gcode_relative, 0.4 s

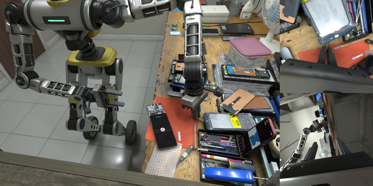R 224 256 781, 7 100 0, -1 0 -100, 60. L 271 589 767, 13 20 -97, 83 -55 0, 7. Camera 751 473 1328, -72 -17 -68, -17 98 -6

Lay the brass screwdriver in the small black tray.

T2 G91 G1 X-18.8 Y-27.4 Z20.0 A0.0 B0.0 C0.0 S5.3
